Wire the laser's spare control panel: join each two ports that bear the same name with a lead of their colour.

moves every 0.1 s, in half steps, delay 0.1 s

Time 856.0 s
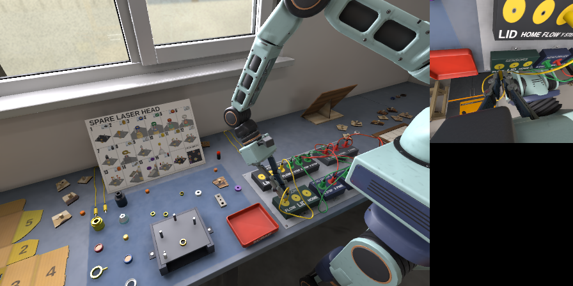C535 R550628368548572450572499569010e549499382

R500508500
R498508499
hold
R500504500
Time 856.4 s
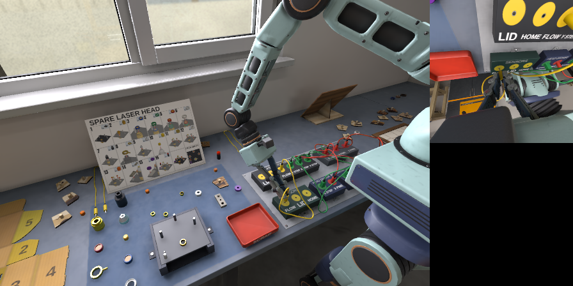C535 R550629368548572450572499569010e549500382

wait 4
R500504500
R500508500
R500512500
R500514500
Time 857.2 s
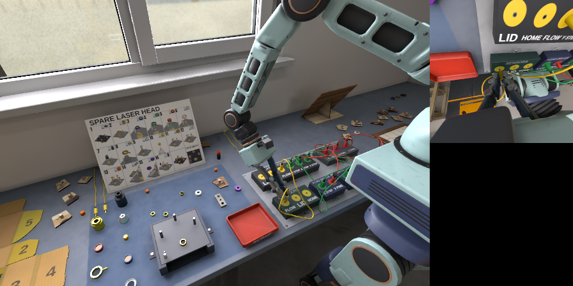C535 R550630368549572450572499569010e548501383

R500514500
R500518500
R501520498
R501522498
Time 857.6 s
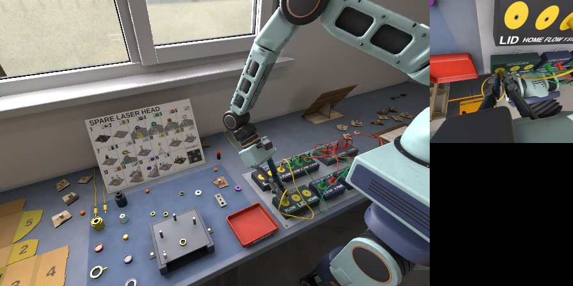C535 R550631368549571450572499569010e548502383

R503522500
R503524500
R503528500
R503532500
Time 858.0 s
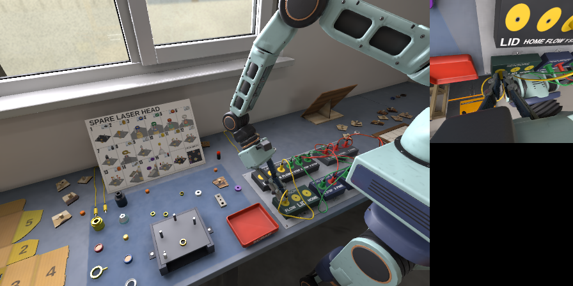C535 R549631368549570449572499569010e547504384

R500500500502500501500
hold
R503500500
hold
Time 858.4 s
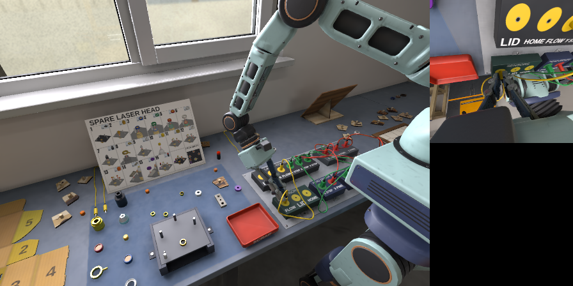C535 R549631368549571449572499569010e548503384

hold
hold
R503500500503498502500
R503498500
hold
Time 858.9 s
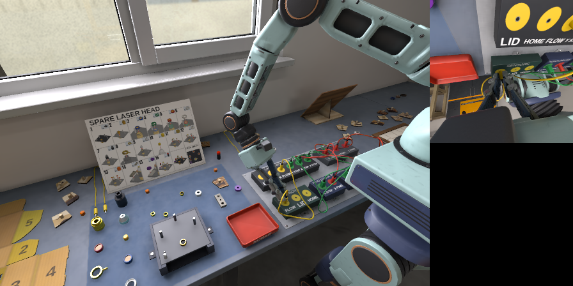C535 R549631368549571450572499569010e548503383

hold
R500500500500500500500
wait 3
R500500500500500500510
R500500500500500500509
hold
hold
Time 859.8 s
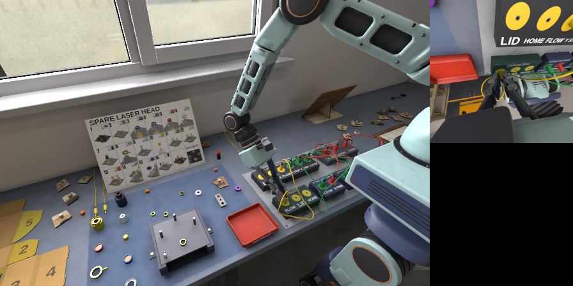C535 R550631368549572450572499569010e548502383

hold
hold
R498498503
R494492508
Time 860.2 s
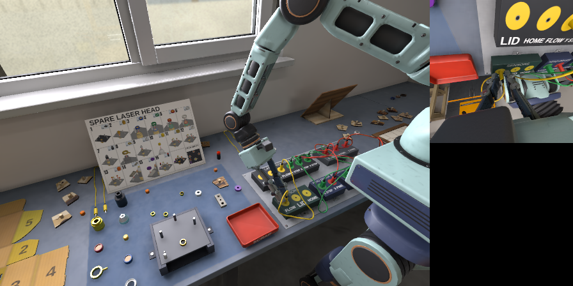C535 R550631368549572450572499569019e548502383

R488480516498496503500
R480464527490486513500
R475442536481472526500
R478420543469452542500
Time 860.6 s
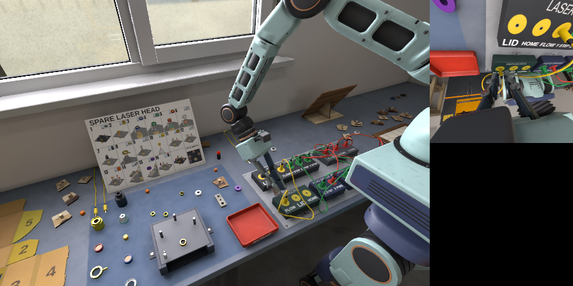C535 R546625372547573450566508574019e550500384

R480408553462436554500
R482406564459428562500
R484426578459424562500
R484462595460420563500
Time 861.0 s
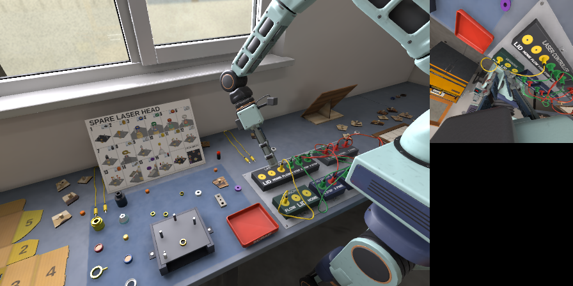C535 R542606385539578451514548587019e564487391

R483502600463420562500
R485538596466418562500
R489562589469418562500
R491576583472418561500
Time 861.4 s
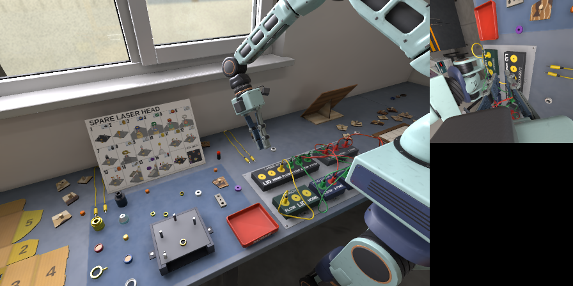C535 R539606404533581451449559563019e573492406

R491580578473416560500
R492574574474414561500
R494564565477420558500e520574543
R495552556481430548500e519566532
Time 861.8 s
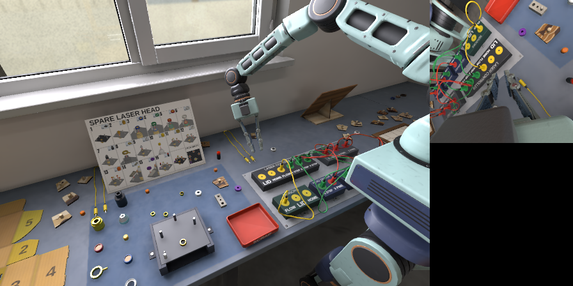C535 R537623423525584451404526496019e579510420

R496542542487444538500e513554522
R498532526492464524500
R499522512495482514500
R499512504
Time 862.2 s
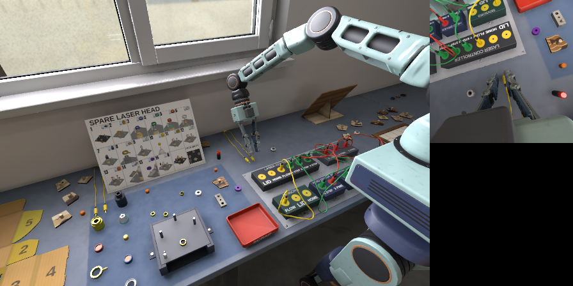C535 R537631432522585451408500460019e581523425

R500506500
R501504496
R502504494
hold
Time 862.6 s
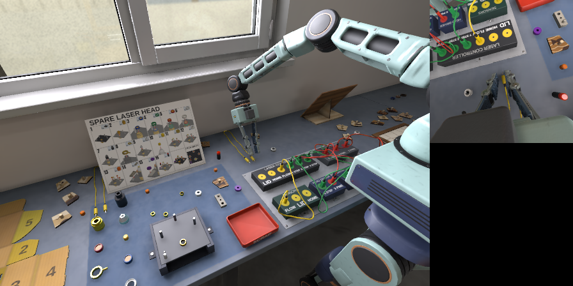C535 R537633431521585451409499459019e582524426

R501500498
hold
hold
R497500508
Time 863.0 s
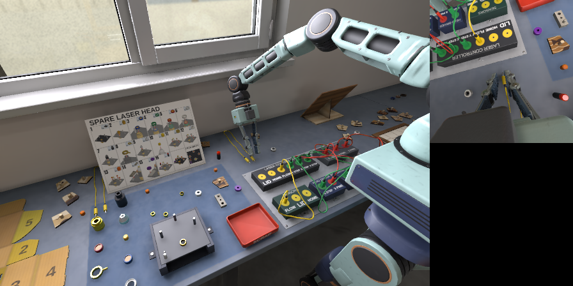C535 R537633431521585451409499459019e582524426

R494502515500504500500
R492506521502506501500
R492510524503506502500
R493514520504506501500
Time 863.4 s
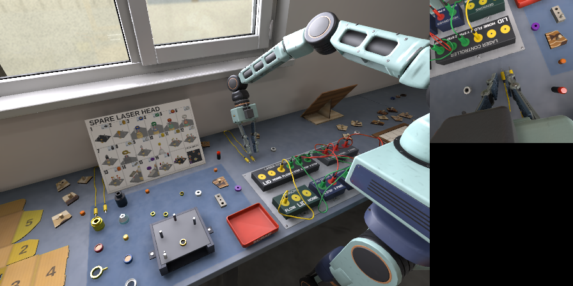C535 R536634435519585451408499462019e581526426

R494516515504506501500
R496518509500502500500
R498520503494500498500
R498518499
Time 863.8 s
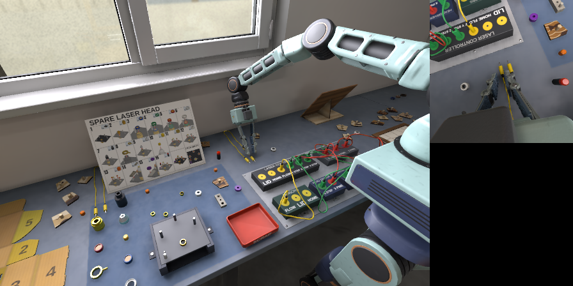C535 R535637437518585451406499465019e581530426

R501512498
R504504495
R504502491
R504500488
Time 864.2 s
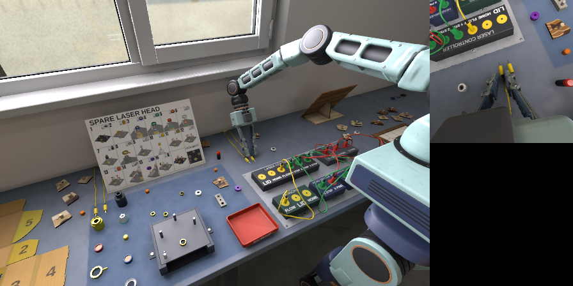C535 R535640437518585450406499465019e580534426

R504500488
R504502488
R503504490
hold
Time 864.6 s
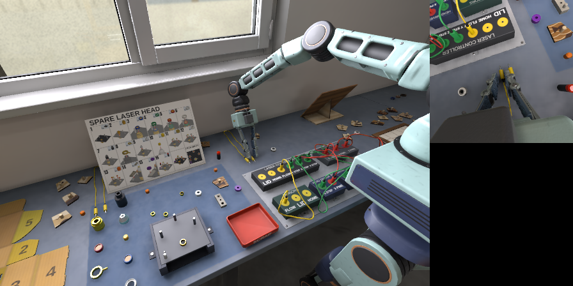C535 R536640434518585450407499465019e581531426

hold
hold
R501502498500500500481
hold
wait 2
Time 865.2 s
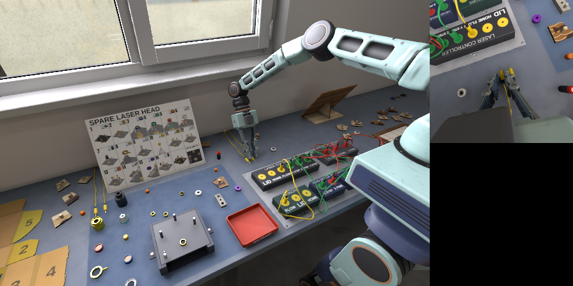C535 R536640433518585450407499465011e581531426

hold
hold
hold
hold
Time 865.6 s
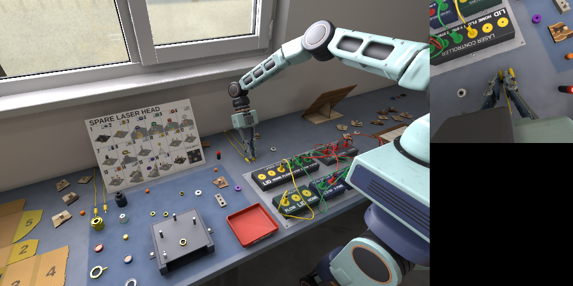C535 R536640433518585450406499465010e581531426

hold
hold
R498490499502500501500
R496476495504500501500
R491454488508502503500
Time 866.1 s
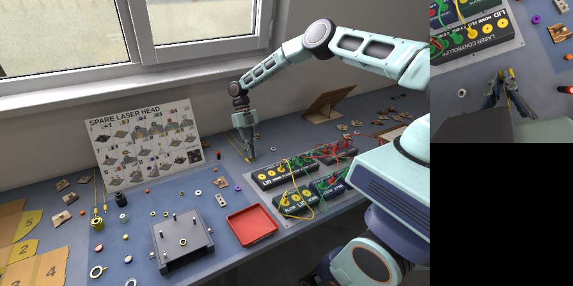C535 R536639433518585451407499465010e581530426

R486432482509502504500
R484408478509500504500
R480390473509500504500
R482382471508502503500
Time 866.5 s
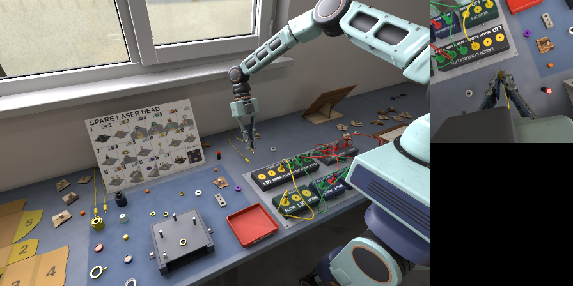C535 R533622429515589457406499465010e584513424

R482378471507504500500
R482378471503516492500
R484374471503532482500
R490378470502554467500
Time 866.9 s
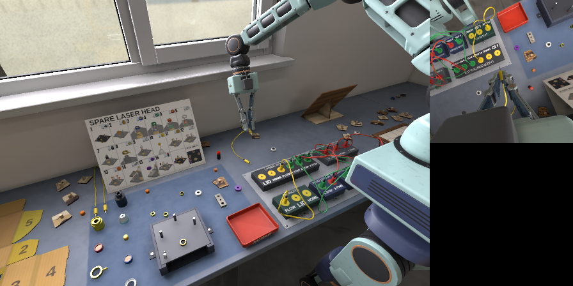C535 R529596423513591462404503474010e588493415

R498382469502574454500
R523402462504582445500
R552426451506586439500
R566484445506582435500
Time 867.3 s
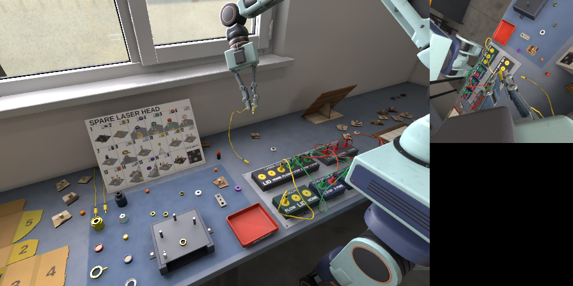C535 R532572415521587455411536528010e586481405

R568542446509580432500
R552592461513578425500
R531620478517574423500
R518636489524570421500
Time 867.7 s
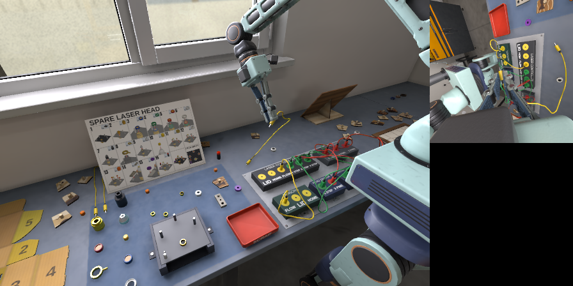C535 R544583404535576445470564571010e582480401

R512636494531566421500
R509628494537562420500
R507616498540558420500
R503594500540548430500
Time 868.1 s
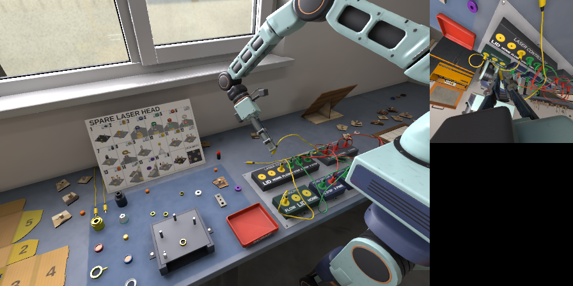C535 R546608403548564440536548580010e563504405

R502572501535536444500
R500550500526524462500
R500532500514512481500
R498516499506504492500
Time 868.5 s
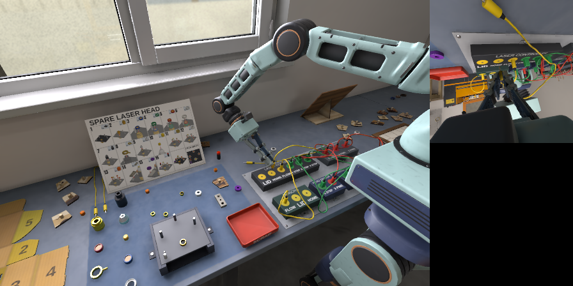C535 R546626403558555440571503571010e552525403

R498506499
R500502500
hold
hold
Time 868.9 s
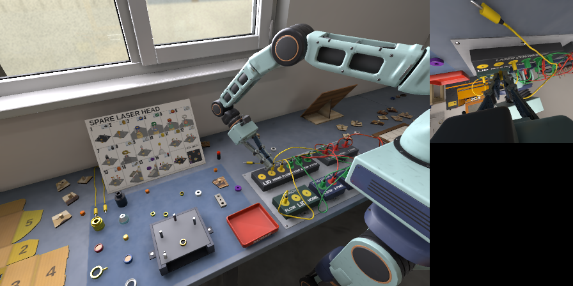C535 R546627403559555440571500570010e551528402

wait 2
R500504500
R502508501
R502510501
R499510502
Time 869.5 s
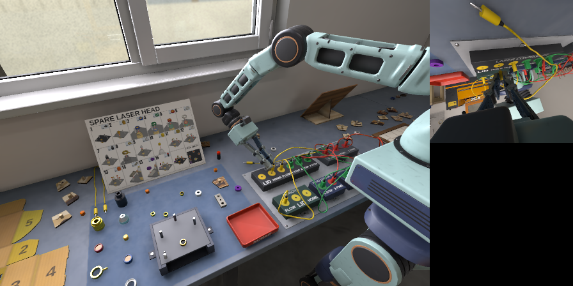C535 R547628403559555440571500570010e551529403

R499510502
R500510500
R500512500
R500512500
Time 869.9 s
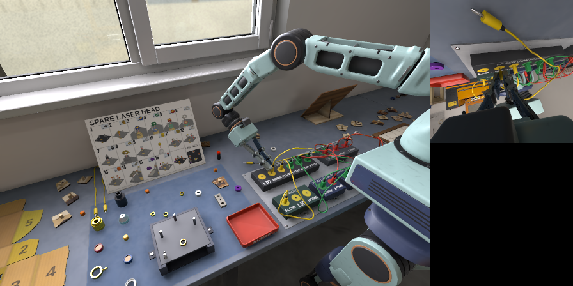C535 R546630403559554440571501570010e551531403

R500516500
R502516501
R502518501
R500522500
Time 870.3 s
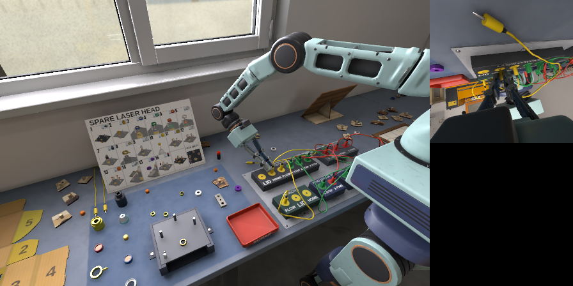C535 R546631403559554440571501570010e551533403

R500526500
R500528500
R502528501
R502530501
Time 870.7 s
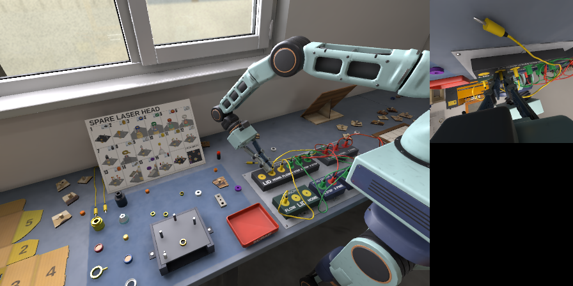C535 R546633403560553439571501570010e551536403

R502534501
R499502502500500500500
hold
hold
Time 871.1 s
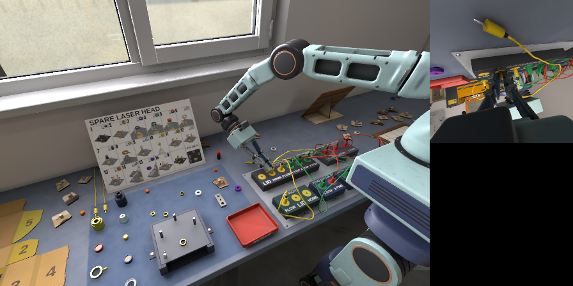C535 R546633403560551438571501570010e551537403

hold
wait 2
R499500502
R499498502
hold
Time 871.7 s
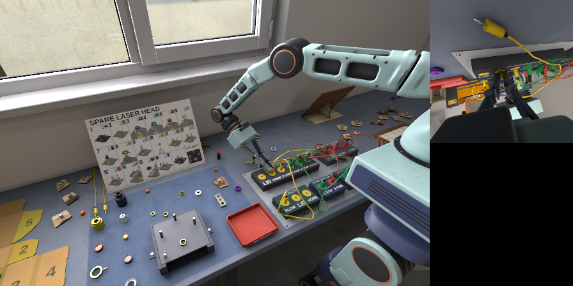C535 R546633403560552439571501570010e551536403

hold
R499498502502500501514
hold
R500498500500500500500
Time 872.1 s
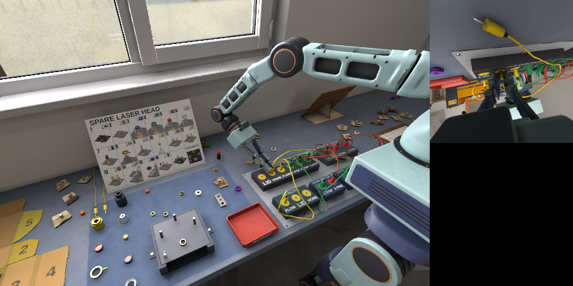C535 R546633403559552439571501570012e551536403

hold
R499498502
R495496504
R491494508495502506500
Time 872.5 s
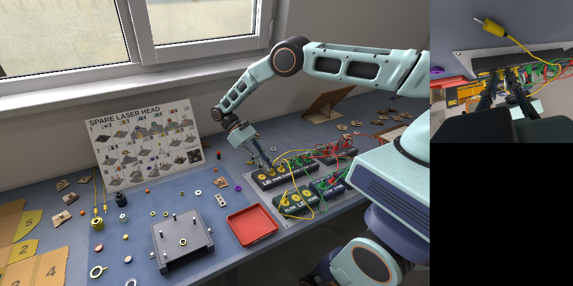C535 R546632404559552439571501570024e551535403

R486490515487506520500
R485484524476514545500
R482478531469520574500
R482478537475524596500
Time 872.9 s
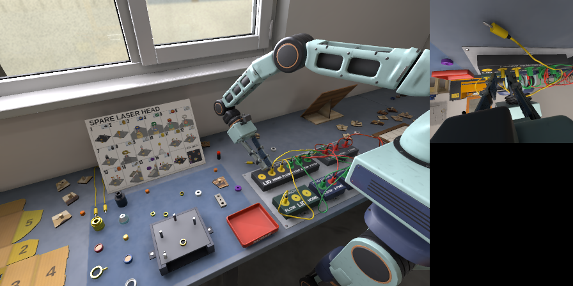C535 R543630407547555431573520566024e557533409

R482480541491524606500
R480488540511520606500
R481496538532518601500
R485504534550514590500
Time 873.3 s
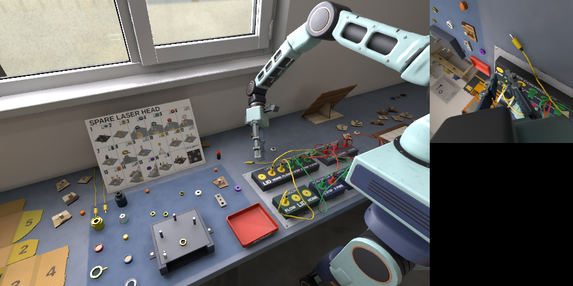C535 R539626415489564424545571553024e585516425

R487510530567512577500
R486512525574510558500
R487512518575508536500e626496502
R489514512574506521500
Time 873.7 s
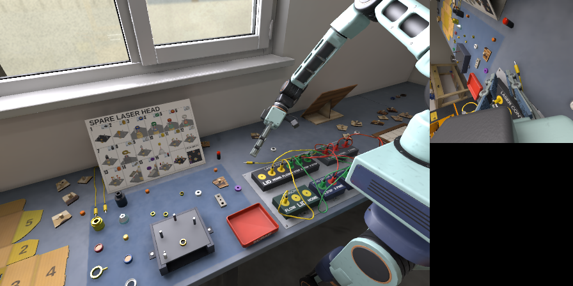C535 R536628421443571459511556582024e618506429

R492518504568502509500
R494516501560502500500
R494512501540502497500
R497510500521500498500
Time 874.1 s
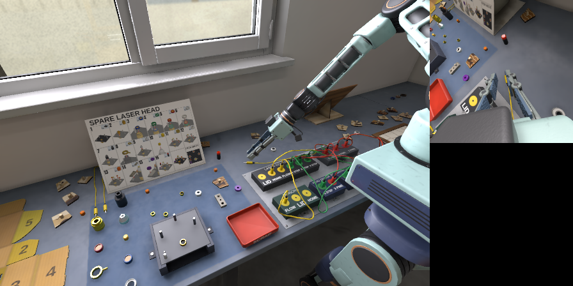C535 R533631423436577499510509599024e637515431

R499508502508500499500
R500506500
R496506499
R494506501
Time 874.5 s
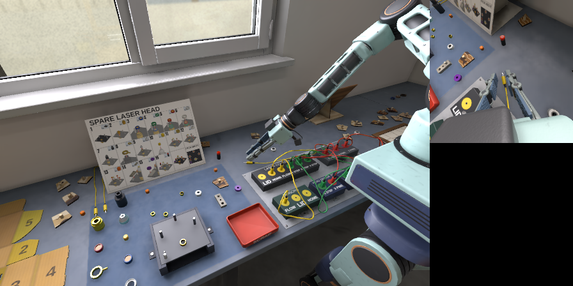C535 R533633423437577507510499599024e638518432

Re499508502
hold
R500500500
hold
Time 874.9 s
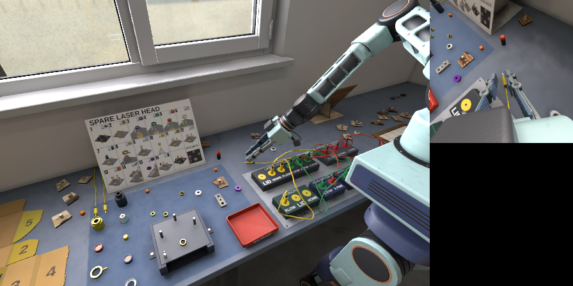C535 R532634423437577507510499599024e638519432

R500500500
R507504500
R514510501500502500500
R514516501
R510520500
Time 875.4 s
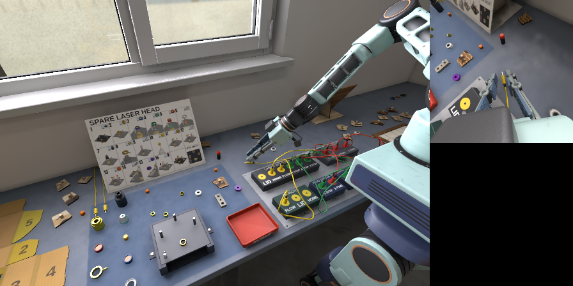C535 R533635423437577507511499599024e639521432

R504520501
R500518500
R500514500
R500510500
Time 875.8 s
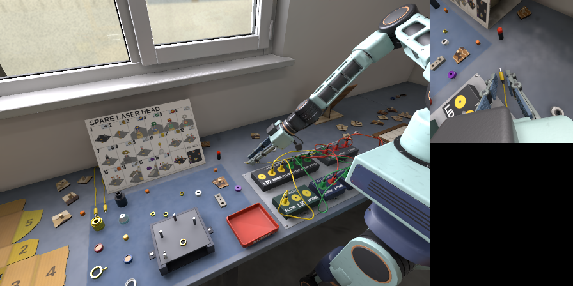C535 R535639424437577507511499599024e640525433

R500506500
hold
hold
R500502500500500500490
R500502500500500500490
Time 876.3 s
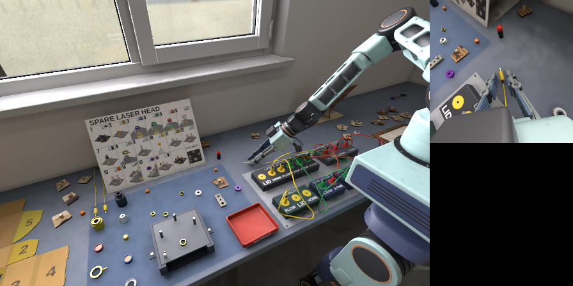C535 R535640423437577507511499599024e640526433

R500504500500500500490
R500502500500500500485
hold
hold
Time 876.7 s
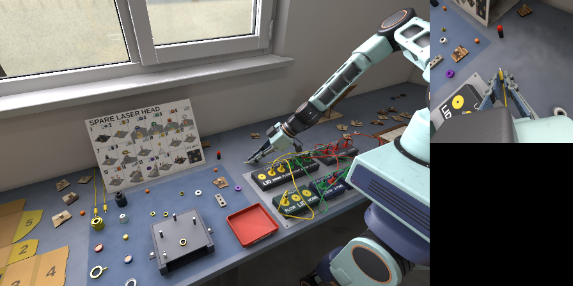C535 R535640423437577507511499599011e641527433

hold
hold
hold
hold
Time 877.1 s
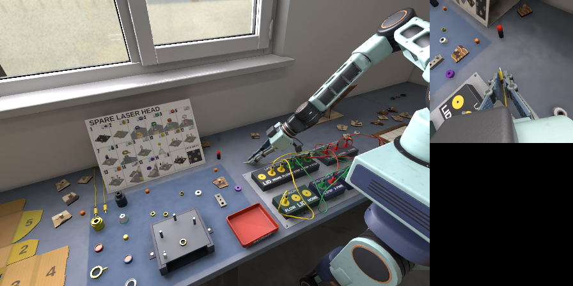C535 R535640423437577507511499599010e641527433

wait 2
R500492497
R500478497
R499454492e499454492
R500434487496502499500e499434484
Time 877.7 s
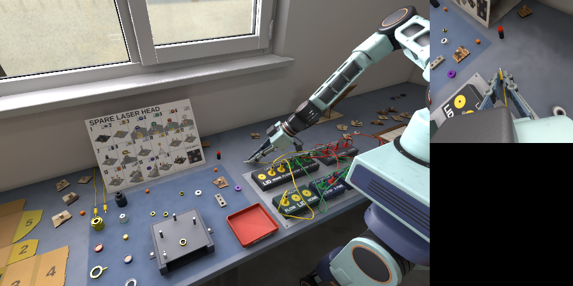C535 R535638423437577508511499599010e640525433

R504412485483504502500
R506398482466508505500
R517394478449512502500
R524396471434514498500
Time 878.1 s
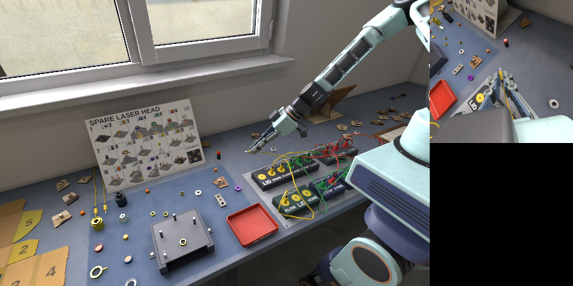C535 R536620420436577500515512598010e641504426

R538408459427516491500
R554428445427516481500
R568458433430514467500
R576486425431512459500
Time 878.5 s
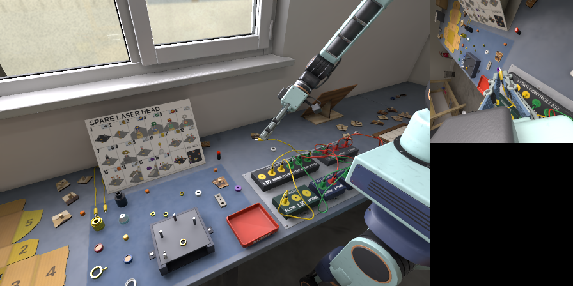C535 R544601410440574469528556578010e627476409

R580506420437512448500
R578516419444510441500
R575532419453508432500
R569552424461506426500
